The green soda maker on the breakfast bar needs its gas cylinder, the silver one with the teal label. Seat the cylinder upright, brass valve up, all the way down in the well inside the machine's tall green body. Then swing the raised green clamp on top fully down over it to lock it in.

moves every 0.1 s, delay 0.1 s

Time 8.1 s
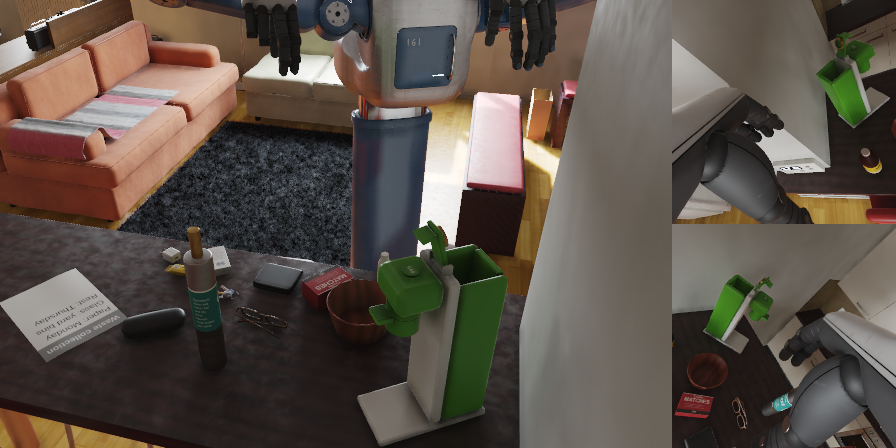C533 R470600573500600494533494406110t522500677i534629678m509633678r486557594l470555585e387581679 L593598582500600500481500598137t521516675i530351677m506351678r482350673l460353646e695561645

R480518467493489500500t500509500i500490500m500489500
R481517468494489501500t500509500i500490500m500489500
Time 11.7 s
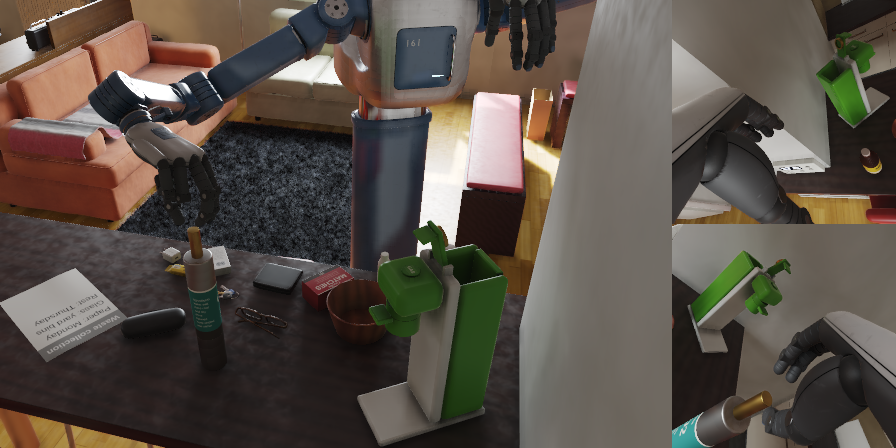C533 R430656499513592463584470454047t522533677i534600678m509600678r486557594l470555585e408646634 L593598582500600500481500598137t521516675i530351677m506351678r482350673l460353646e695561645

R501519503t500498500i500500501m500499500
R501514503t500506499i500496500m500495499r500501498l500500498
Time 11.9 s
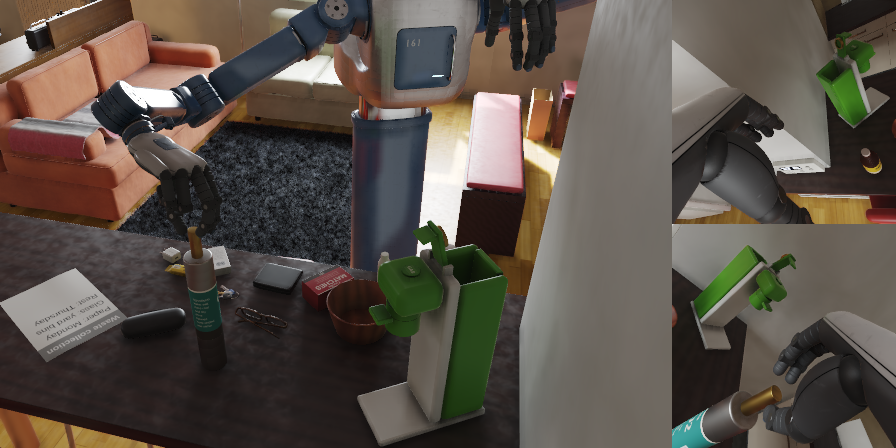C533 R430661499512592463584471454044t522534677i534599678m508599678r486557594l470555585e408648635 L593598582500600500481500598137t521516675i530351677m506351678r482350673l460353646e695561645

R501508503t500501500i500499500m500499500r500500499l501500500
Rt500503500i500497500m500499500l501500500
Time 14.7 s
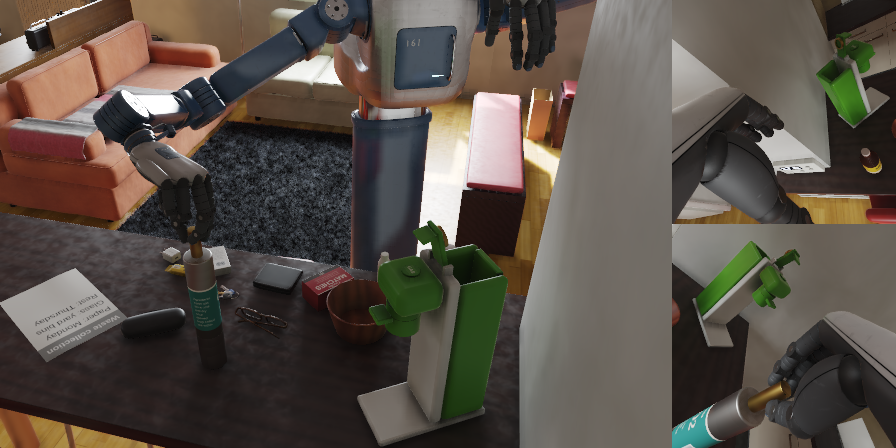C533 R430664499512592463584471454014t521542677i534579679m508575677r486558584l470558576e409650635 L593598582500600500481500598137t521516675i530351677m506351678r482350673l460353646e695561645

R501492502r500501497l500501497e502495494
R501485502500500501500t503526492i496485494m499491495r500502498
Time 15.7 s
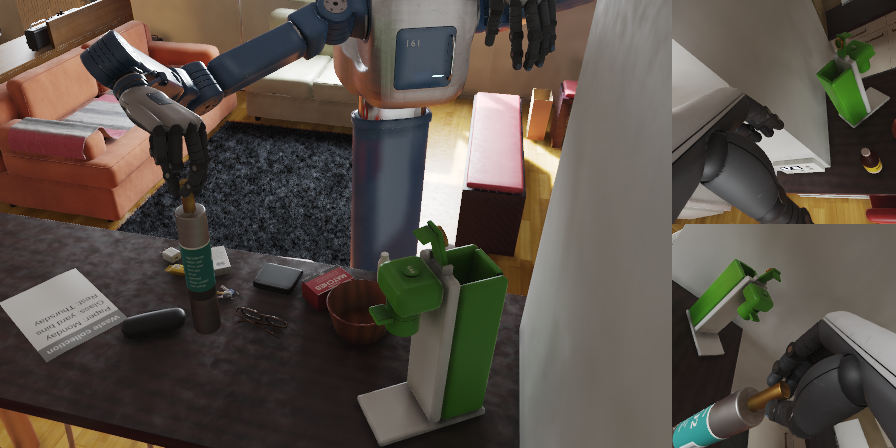C533 R430634499509594467585475454013t521541677i536577678m509573677r486561579l469559572e410636627 L593598582500600500481500598137t521516675i530351677m506351678r482350673l460353646e695561645

R506440502
R508440503
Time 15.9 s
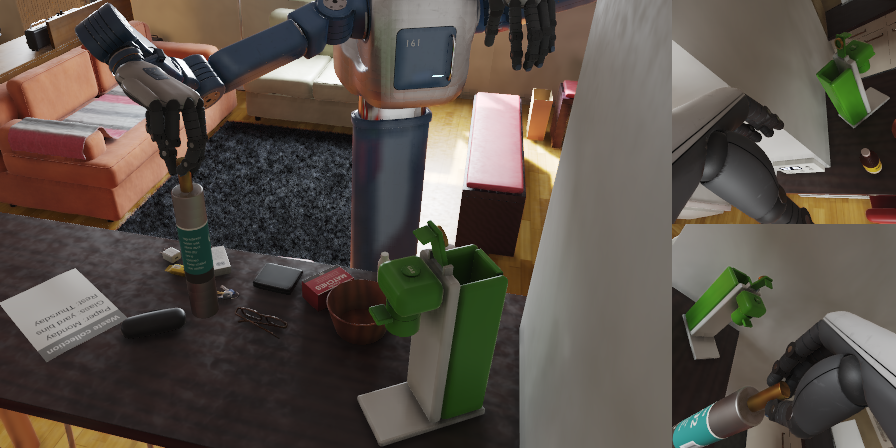C533 R431622498509594467585476454013t521541677i536577678m509573677r486561579l469559572e412630622 L593598582500600500481500598137t521516675i530351677m506351678r482350673l460353646e695561645

R511441504
R515442505e516465480
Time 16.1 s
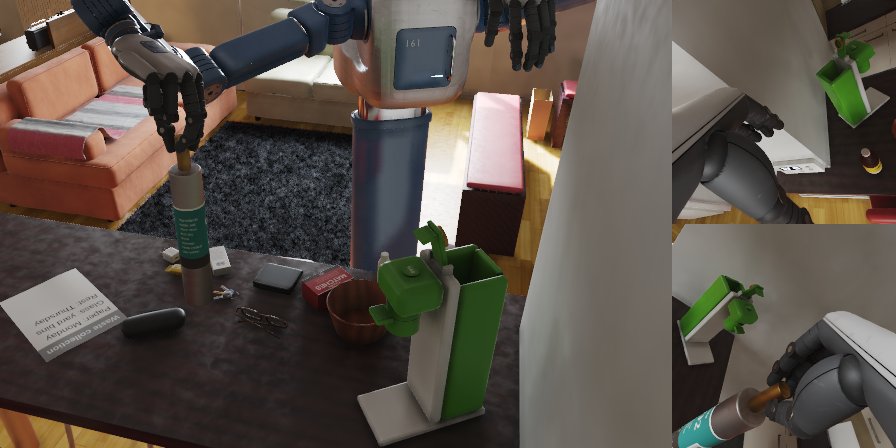C533 R432610498509594467585476454013t521541677i536577678m509573677r486561579l469559572e415624618 L593598582501600500481500598137t521516675i530351677m506351678r482350673l460353646e695561645

R520444505e518466480 L502498504
R525447505
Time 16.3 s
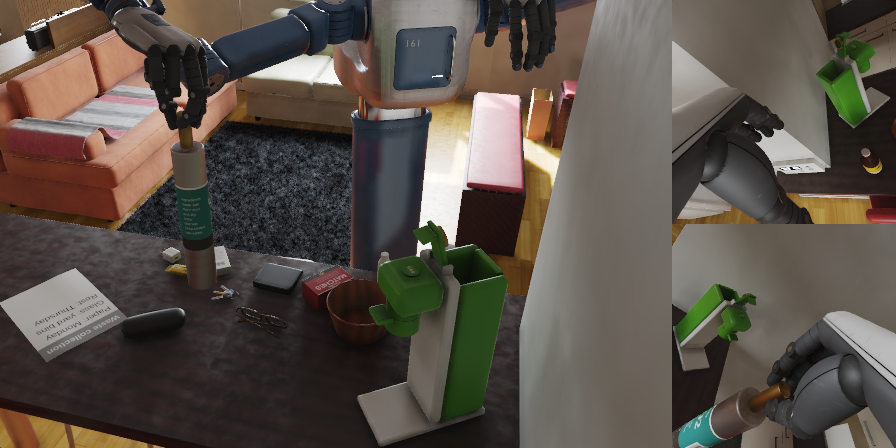C533 R435599498509594467585476454013t521541677i536577678m509573677r486561579l469559572e418618614 L593598582501600500481500598137t521516675i530351677m506351678r482350673l460353646e695561645

R530450505
R535455504
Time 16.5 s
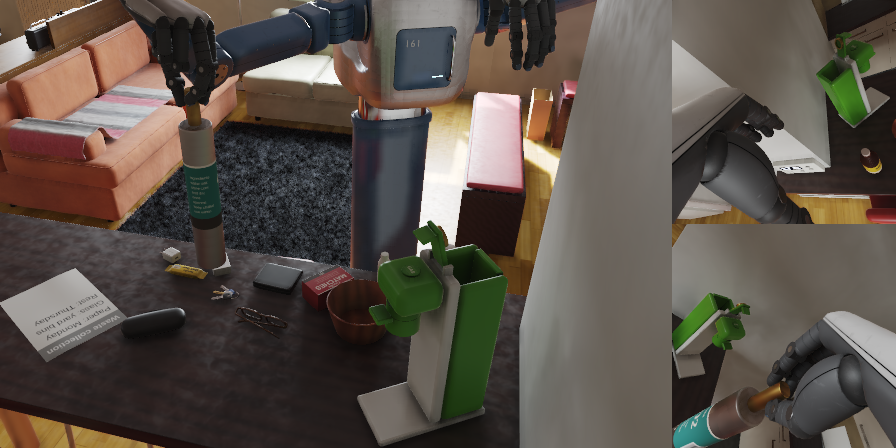C533 R441589499509594467585476454013t521541677i536577678m509573677r486561579l469559572e421612611 L593598582500600500481500598137t521516675i530351677m506351678r482350673l460353646e695561645

R540459504
R544465504499499500500
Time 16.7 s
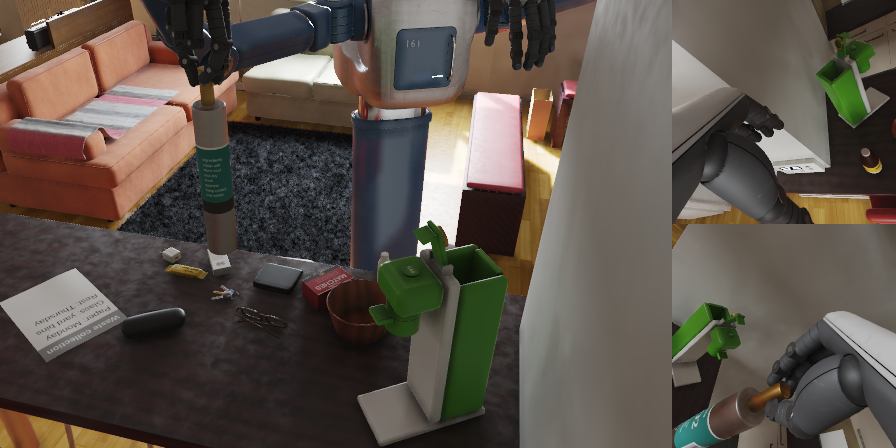C533 R448580499508594467585476454013t521541677i536577678m509573677r486561579l469559572e425607608 L593598582500600500481500598137t521516675i530351677m506351678r482350673l460353646e695561645

R547469505
R550475505
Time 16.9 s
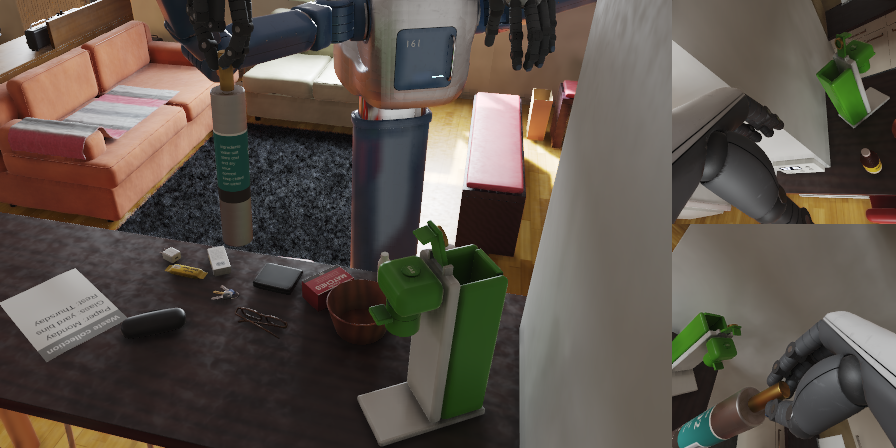C533 R458574499509594467586476454013t521541677i536577678m509573677r486561579l469559572e429604604 L593598582500600500481500598137t521516675i530351677m506351678r482350673l460353646e695561645

R552479506t505535488m499491495
R554484506e522495486
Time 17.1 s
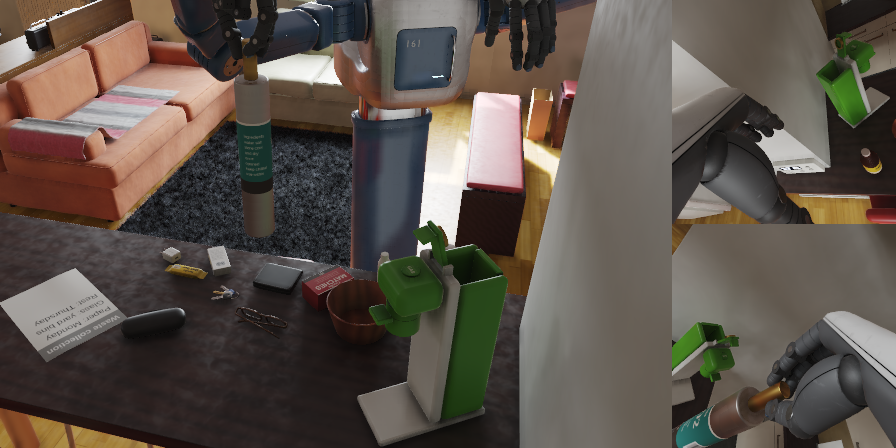C533 R469570500509594467586476454013t521541677i536577678m509573677r486561579l469559572e433602602 L593598582500600500481500598137t521516675i530351677m506351678r482350673l460353646e695561645

R555487506e521495487
R555491506500499499500
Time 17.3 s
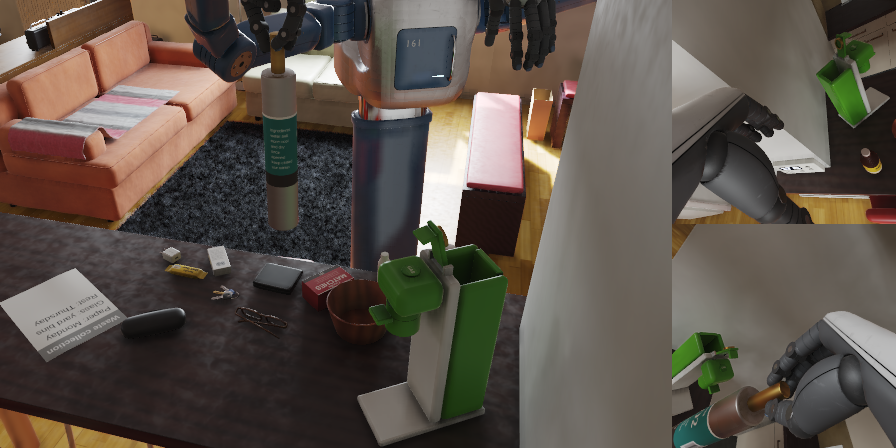C533 R480567500508594467586476454013t522542677i536578678m509573677r486561579l469559572e437602599 L593598582500600500481500598137t521516675i530351677m506351678r482350673l460353646e695561645

R556493505
R556495504
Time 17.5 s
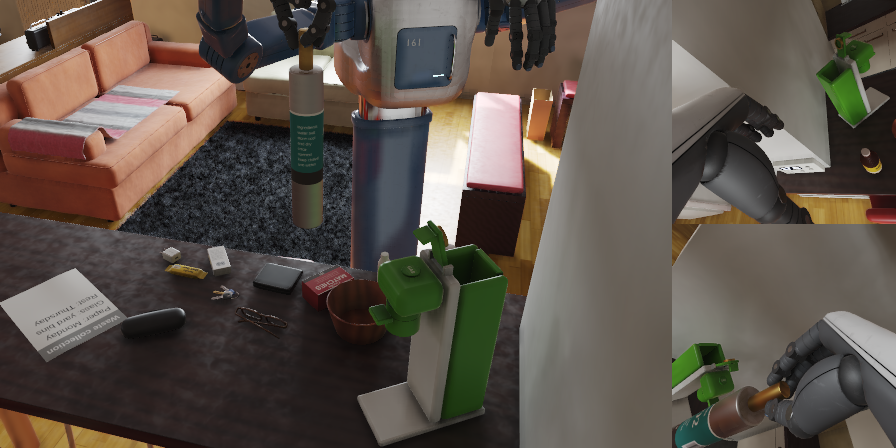C533 R492566501509594467586476455013t522542677i536578678m509573677r486561579l469559572e441601597 L593598582500600500481500598137t521516675i530351677m506351678r482350673l460353646e695561645

R556495505
R556495506499499500500
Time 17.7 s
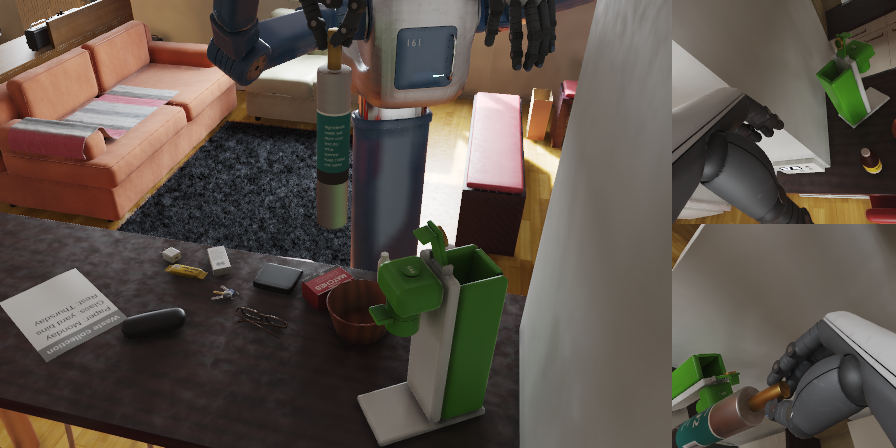C533 R504566501509594467586476455012t522542677i536578679m509573677r486561579l469559572e446602594 L593598582500600500481500598137t521516675i530351677m506351678r482350673l460353646e695561645

R556494506
R555494505
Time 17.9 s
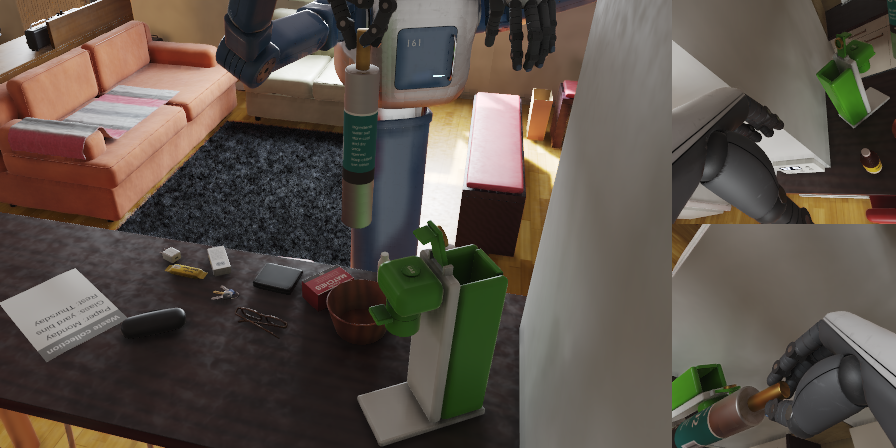C533 R516566501509594467586476456013t522542677i536578679m509573677r486561579l469559572e451602592 L593598582500600500481500598137t521516675i530351677m506351678r482350673l460353646e695561645

R554495502
R550495498499499499500
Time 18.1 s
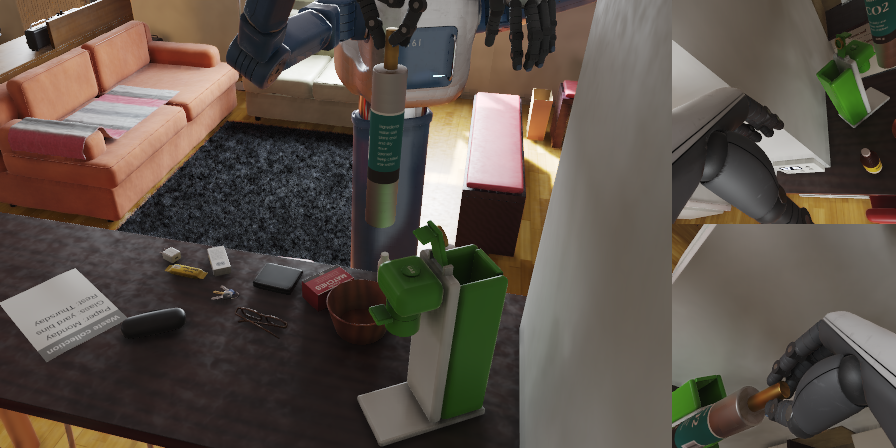C533 R528566502509594467586476456013t522542677i536578679m509573677r486561579l469559572e457602589 L593598582500600500481500598137t521516675i530351677m506351678r482350673l460353646e695560645

R546496493e531490491
R540496488t505535488i494481492
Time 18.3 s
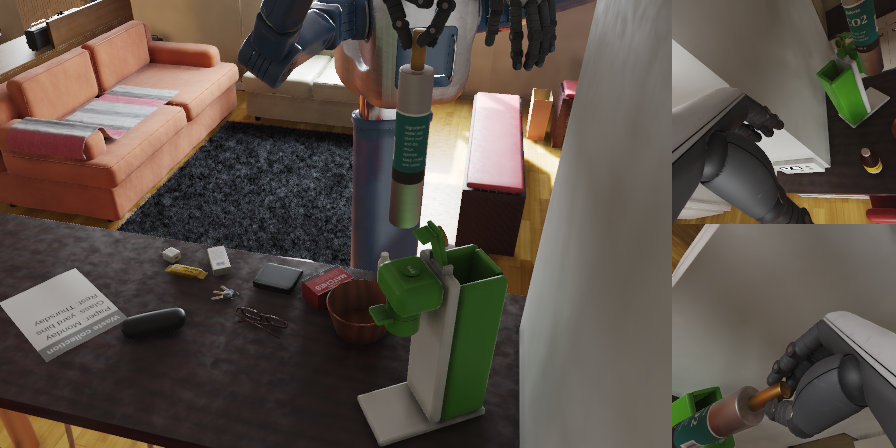C533 R539566500510594467586475456013t522542677i536578679m509573677r486561579l469559572e464601587 L594598582500600500481500598137t521516675i530351677m506351678r482350673l460353646e695560645

R534496484
R529496479
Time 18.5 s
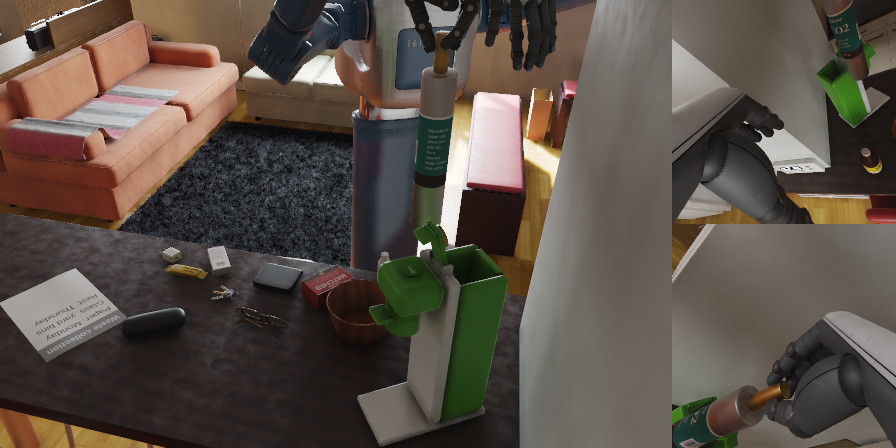C533 R547566497510594467587475456013t523542677i535578679m509573677r486561579l469559572e469599586 L594598582500600500481500598137t521516675i530351677m506351678r482350673l460353646e694561645

R524497475499499499500
R518496473
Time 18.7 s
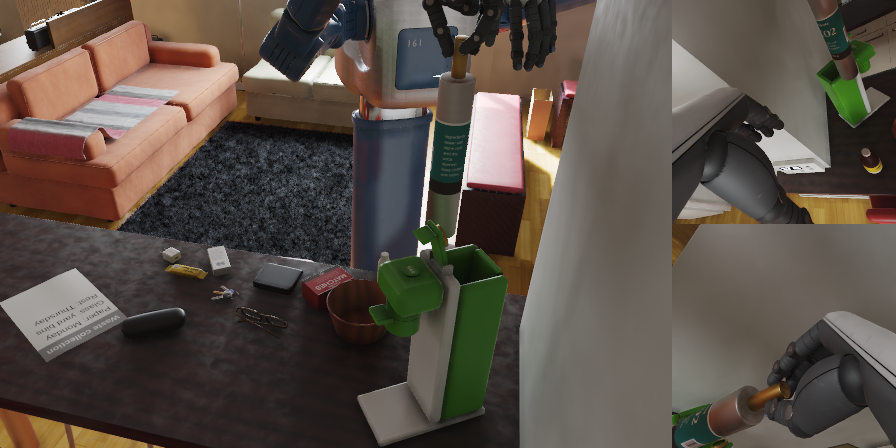C533 R554567491510594467587476457013t522542677i535578679m509573677r486561579l469559572e476596584 L594598582500600500481500598137t521516675i530351677m506351678r482350673l460353646e694561645

R513496473
R510495476
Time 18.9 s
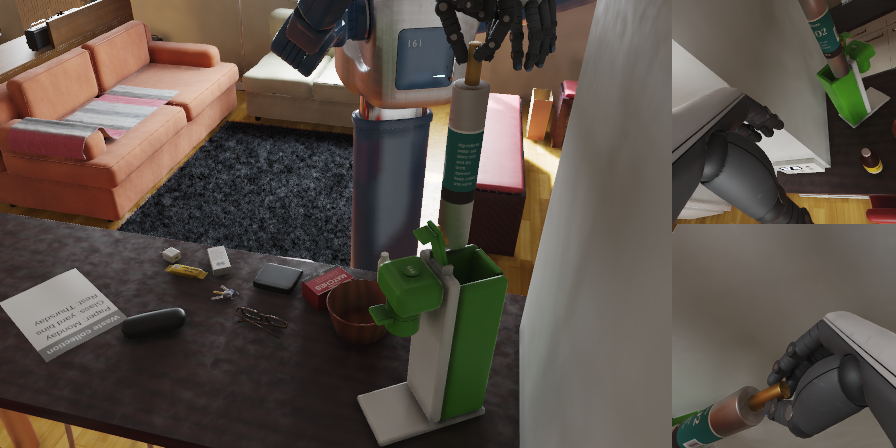C533 R558567484511594468587475457013t522542677i535578679m509573677r486561579l469559572e482593584 L594598582500600500481500598137t521516675i530351677m506351678r482350673l460353646e694560645

R508496480
R506495484
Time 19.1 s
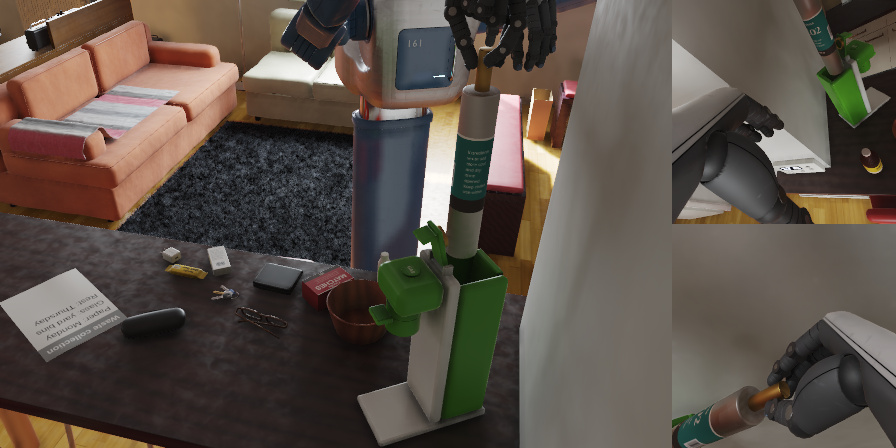C533 R560567478511594468587475457013t522542677i535578679m509573677r486561579l469559572e488588584 L594598582500600500481500598137t521516675i530351677m506351678r482350673l460353646e694560645

R504496489m499492496
R502495494
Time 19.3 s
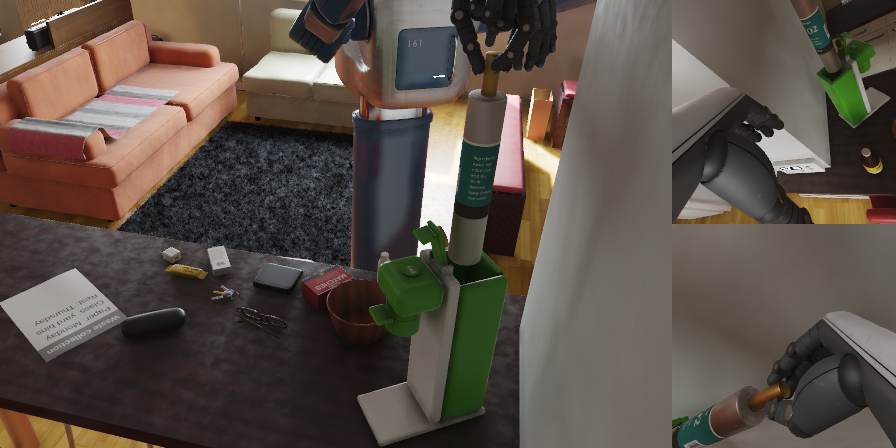C533 R562567474511594468587475457013t522542677i535578679m509573677r486561579l469559572e493585584 L594598582500600500481500598137t521516675i530351677m506351678r482350673l460353646e695560645

R501495498
R499494501
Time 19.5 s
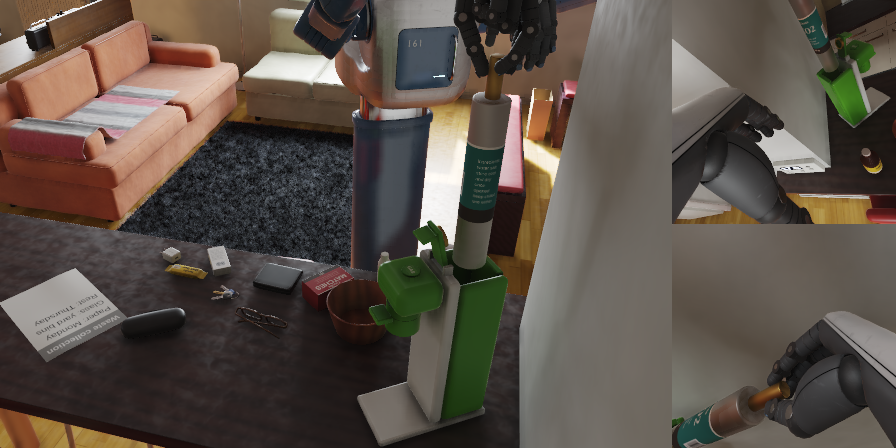C533 R562568472511594467587475457012t522542677i535578679m508573677r486561579l469559572e495583584 L594598582500600500481500598137t521516675i530351677m506351678r482350673l460353646e695560645

hold
hold
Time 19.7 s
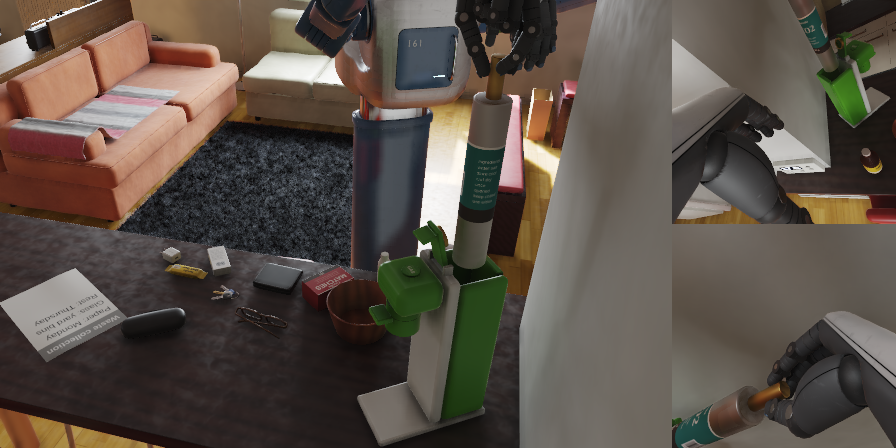C533 R562567471511594467587475457012t522542677i535578679m508573677r486561579l469559572e496582585 L594598582500600500481500598137t521516675i530351677m506351678r482350673l460353646e695560645

hold
R500498505
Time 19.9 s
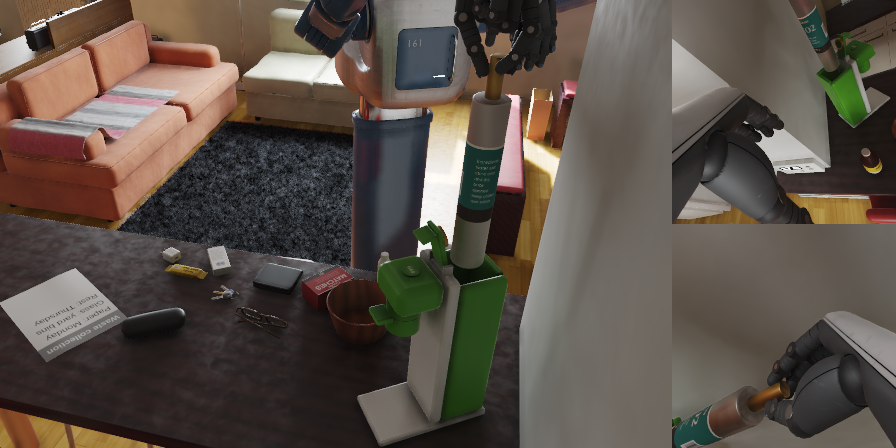C533 R562567471511594466587475457013t522542677i535578679m508573677r486561579l469559572e496582584 L594598582500600500481500598137t521516675i530351677m506351678r482350673l460353646e695560645

R500502505
R500509505
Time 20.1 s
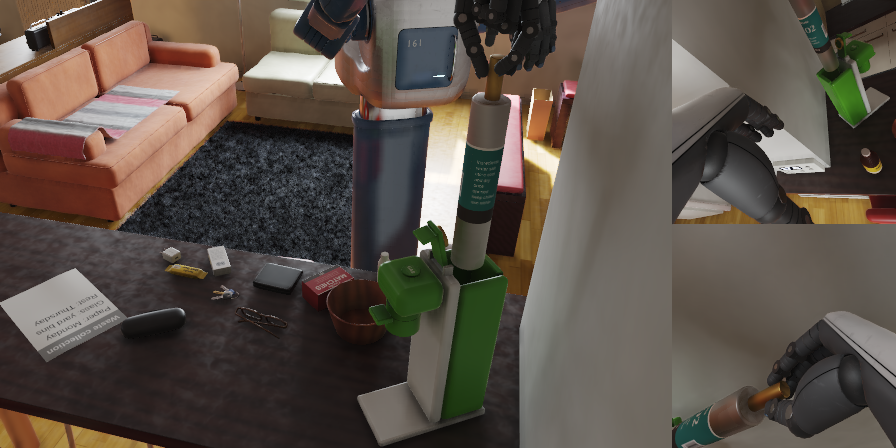C533 R562568472511594466587475457012t522542677i535578679m508573677r486561579l469559572e495583584 L594598582500600500481500598137t521516675i530351677m506351678r482350673l460353646e695560645

R500516505
R499525504
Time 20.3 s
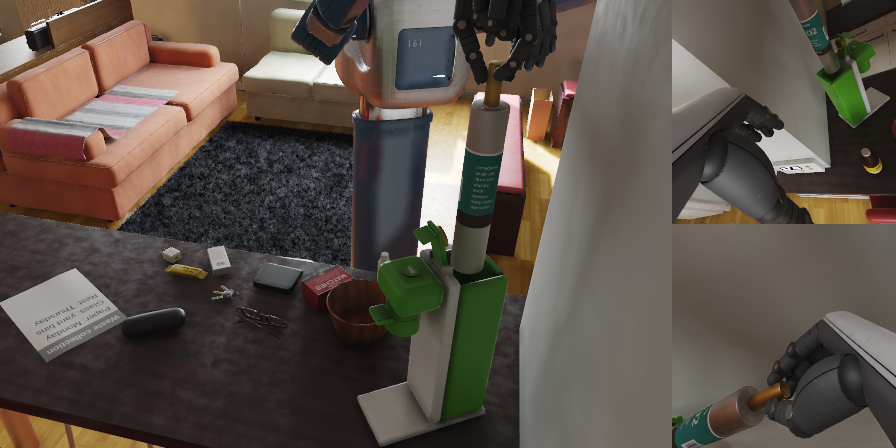C533 R562571472511593466587474457012t522542677i535578679m508573677r486561579l469559572e494586584 L594598582500600500481500598137t521516675i530351677m506351678r482350673l460353646e695561645

R498532504
R499540503e492529497
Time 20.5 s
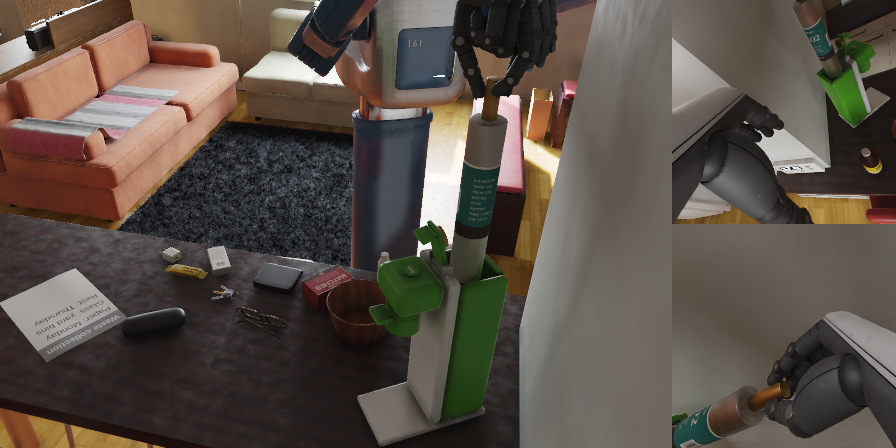C533 R562578472511593466587474457012t522542677i535578679m508573677r486561579l469559572e491592583 L594598582500600500481500598137t521516675i530351677m506351678r482350673l460353646e695561645

R500545503t504535487i494480491m500493496
R500546503
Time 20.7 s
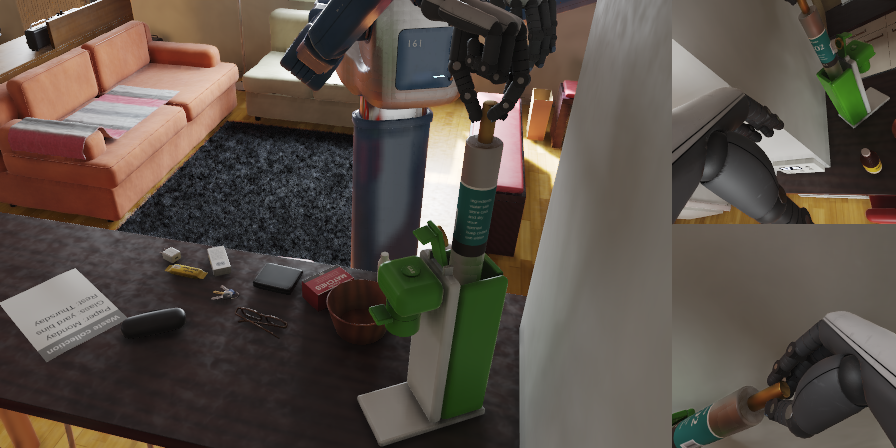C533 R562589472510593466587475457013t522542677i535578679m509573677r486561579l469559572e487600582 L594598582500600500481500598137t521516675i530351677m506351678r482350673l460353646e695561645

R500546504
R501546504
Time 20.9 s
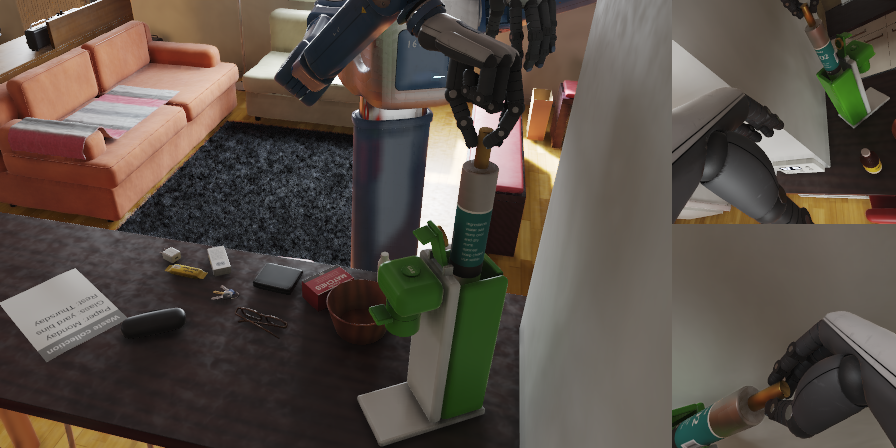C533 R562600471511593466587474457013t523542677i534579679m509574677r486561579l469559572e484609582 L593598582500600500481500598137t521516675i530351677m506351678r482350673l460353646e695561645

R501546504
R500546504
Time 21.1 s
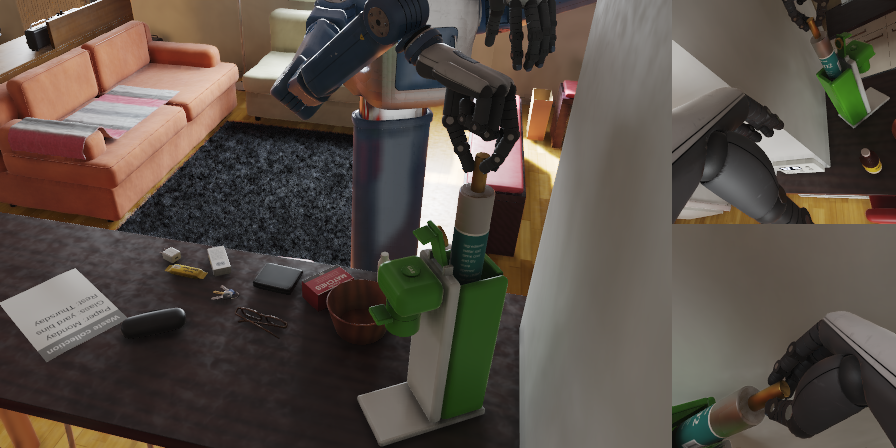C533 R562611471511593466587474457013t523543677i534579679m509574677r486561579l469559572e481618583 L593598582500600500481500598137t521516675i530351677m506351678r482350673l460353646e695561645

R500546504
R500546504
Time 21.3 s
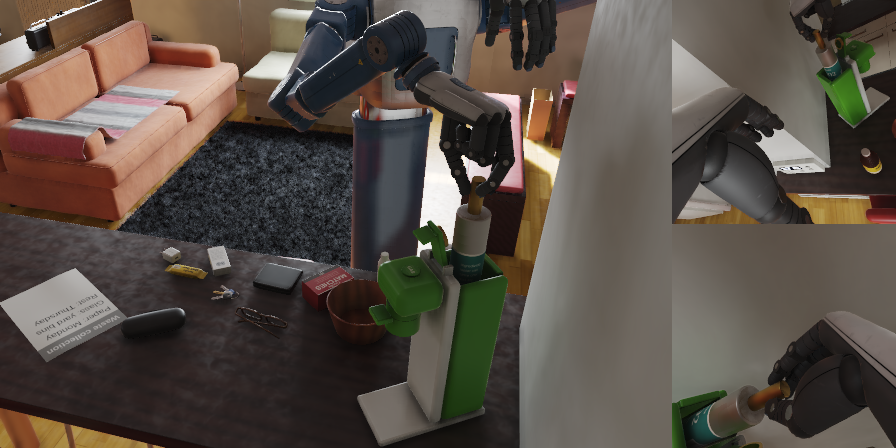C533 R562622472511593466587474457013t523543677i534579679m509574677r486561579l469559572e479626584 L594598582500600500481500598137t521516675i530351677m506351678r482350673l460353646e695561645

R500545503e500524505
R500542503e500521505
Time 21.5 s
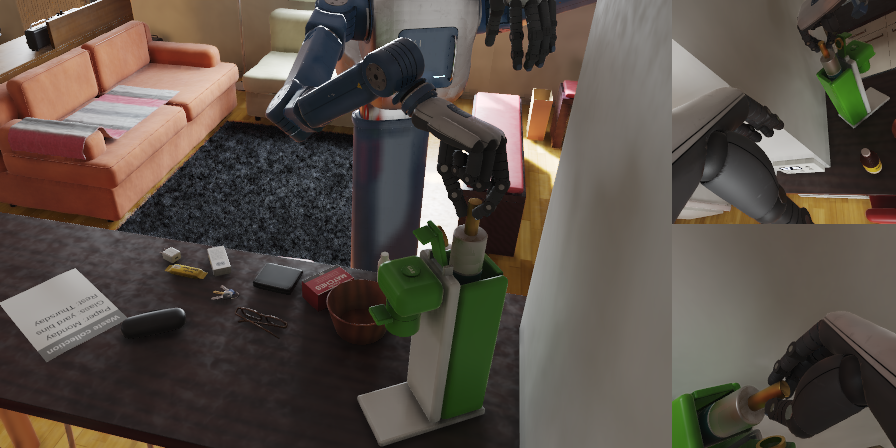C533 R562633472511593466587474457013t523543677i534579679m509574677r486561579l469559572e477633586 L594598582500600500481500598137t521516675i530351677m506351678r482350673l460353646e695561645

R501536504e502519505
R501530504e505515503
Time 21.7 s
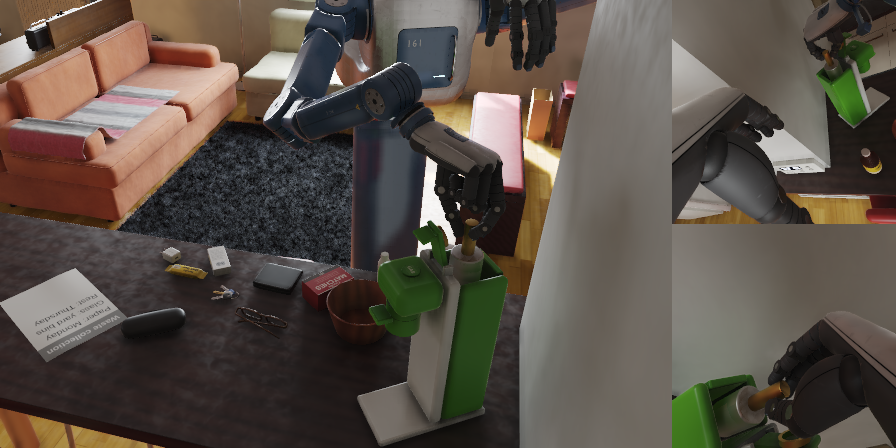C533 R562643472511593466587474457013t523543677i534579679m509574677r486561579l469559572e475639587 L593598582500600500481500598137t521516675i530351677m506351678r482350673l460353646e695561645

R501524503e506512503
R501517504e506507501
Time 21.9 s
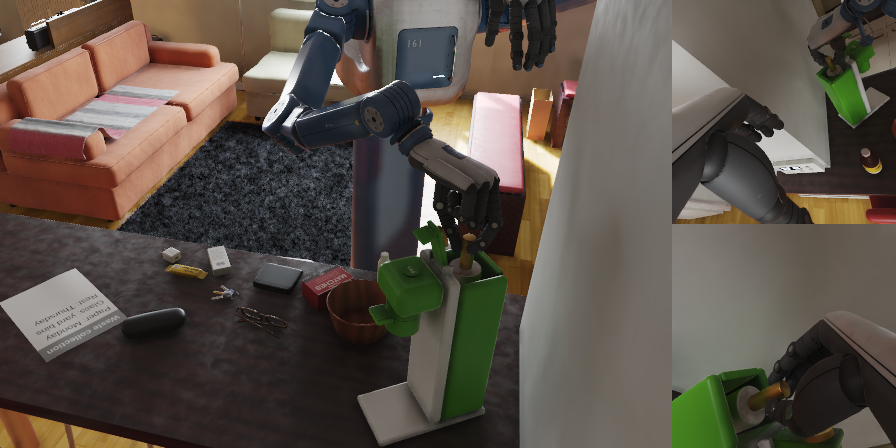C533 R562651471511593466587474457013t523543677i534579679m509574677r486561579l469559572e475643589 L593598582500600500481500598137t521516675i530351677m506351678r482350673l460353646e695561645

R501510504e506504500
R500504504e507500498
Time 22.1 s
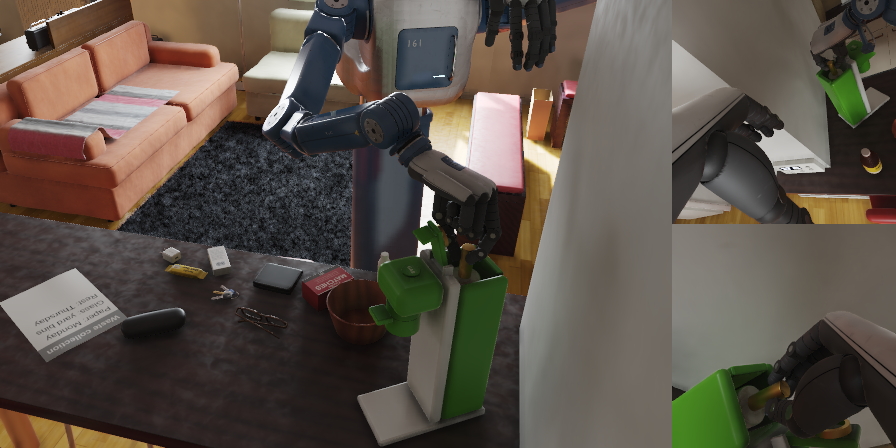C533 R562655472511593466587474457013t523543677i534579679m509574677r486561579l469559572e474646590 L594598582500600500481500598137t521516675i530351677m506351678r482350673l460353646e695561645

R500501503e507498498
hold
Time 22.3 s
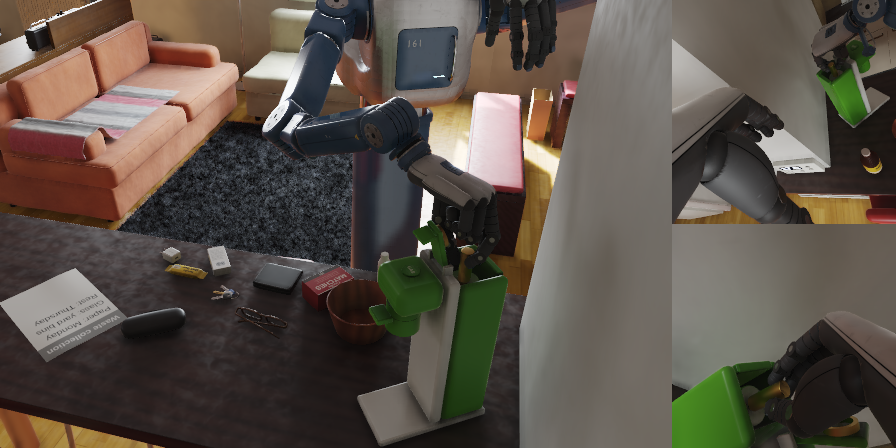C533 R562657472511593466587474457013t523543677i534579679m509574677r486561579l469559572e474647590 L594598582500600500481500598137t521516675i530351677m506351678r482350673l460353646e695561645

hold
Rt503534488i495478491m499493497
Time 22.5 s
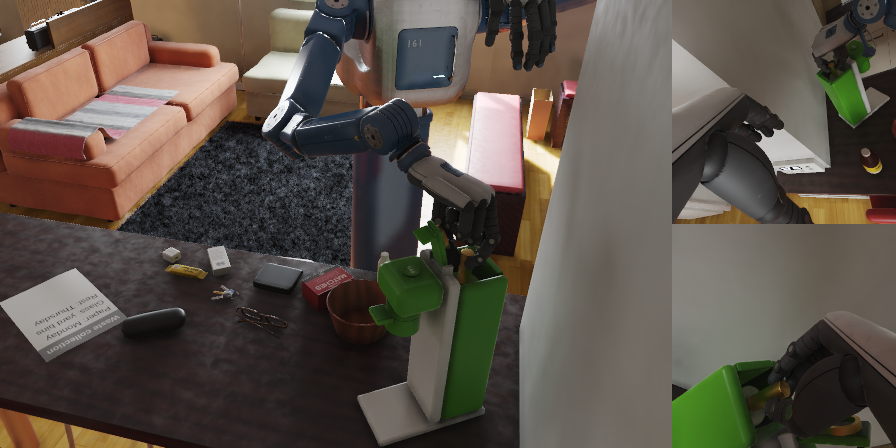C533 R562657472511593466587474457013t523543677i534579679m509574677r486561579l469559572e474647590 L594598582500600500481500598137t521516675i530351677m506351678r482350673l460353646e695561645

hold
hold
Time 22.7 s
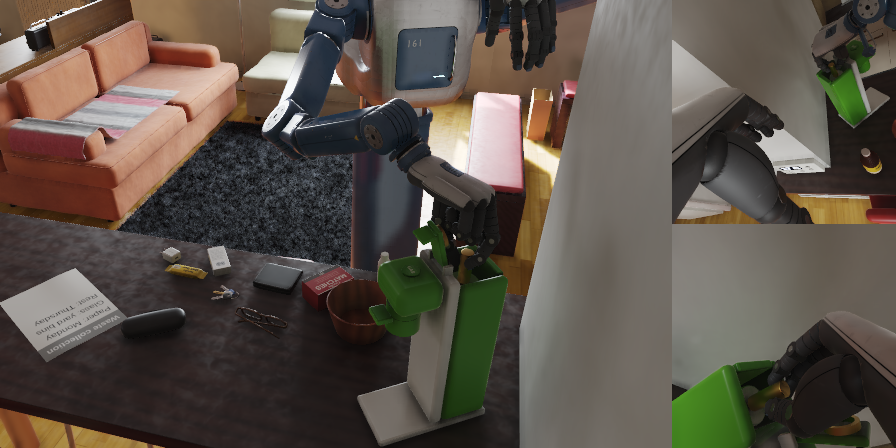C533 R562657472511593466587474457013t523543677i535579679m509574677r486561579l469559572e474647590 L594598582500600500481500598137t521516675i530351677m506351678r482350673l460353646e695561645

hold
R500494504
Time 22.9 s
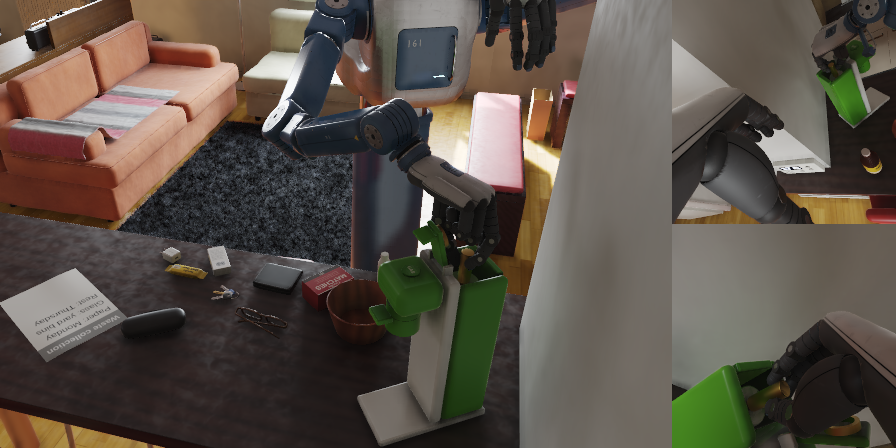C533 R562657472511593466587474457012t522543677i536579679m509574677r486561579l469559572e474647590 L594598582500600500481500598137t521516675i530351677m506351678r482350673l460353646e695561645

hold
R500494504
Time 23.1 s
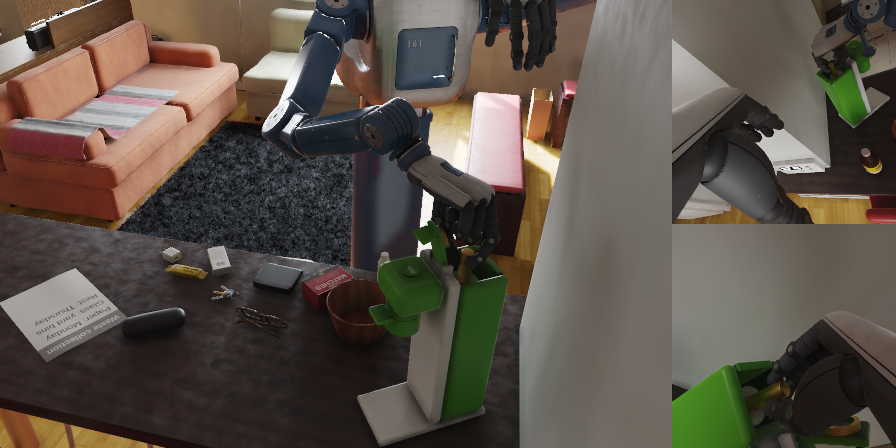C533 R562657472511593466587474457012t522543677i536579679m509574678r486561579l469559572e474647590 L594598582500600500481500598137t521516675i530351677m506351678r482350673l460353646e695561645

hold
hold
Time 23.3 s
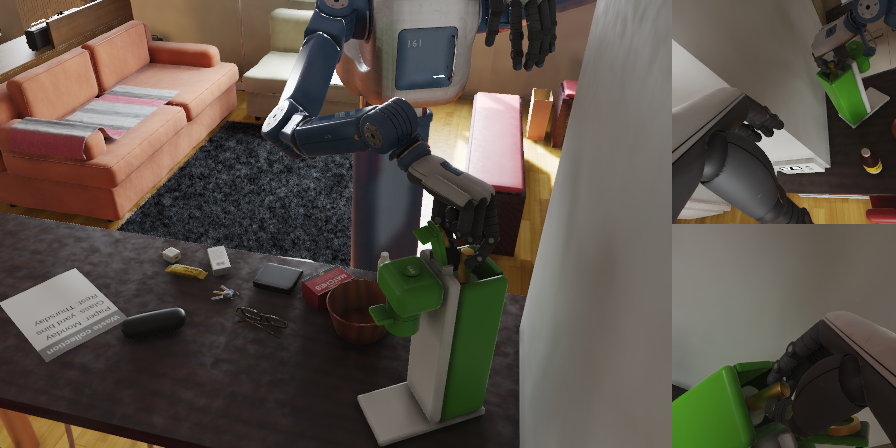C533 R562657472511593466587474457012t522543677i536579679m509574677r486561579l469559572e473647590 L594598582500600500481500598137t521516675i530351677m506351678r482350673l460353646e695561645

R501496503
R501497503
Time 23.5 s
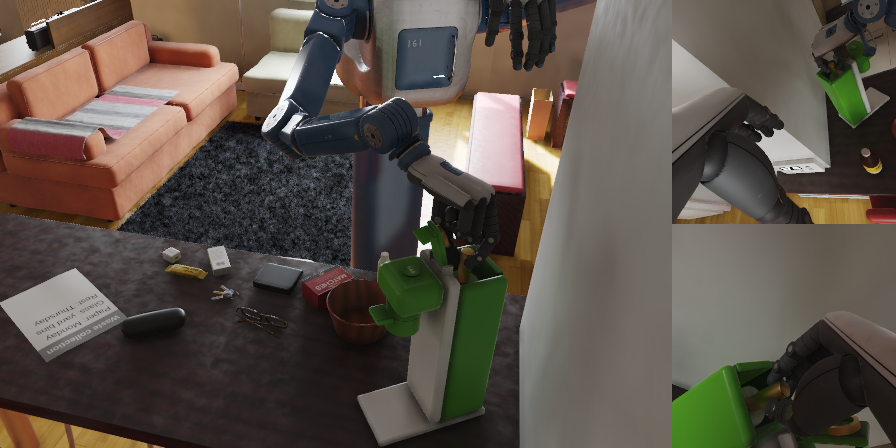C533 R562657472511593466587474457012t522543677i536579679m509574678r486561579l469559572e473647590 L594598582500600500481500598137t521516675i530351677m506351678r482350673l460353646e695561645

R501497503
R501496503
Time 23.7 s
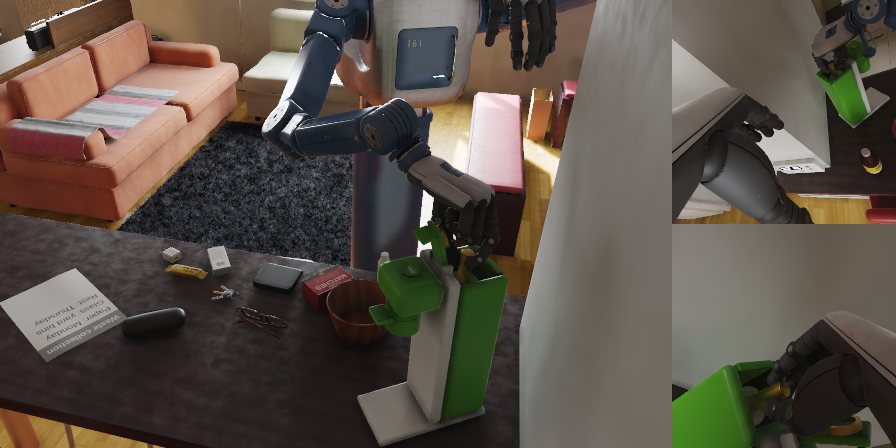C533 R562658472511593466587474457012t522543677i536579679m509574677r486561579l469559572e474648590 L594598582500600500481500598137t521516675i530351677m506351678r482350673l460353646e695561645

R501496504
R501497504
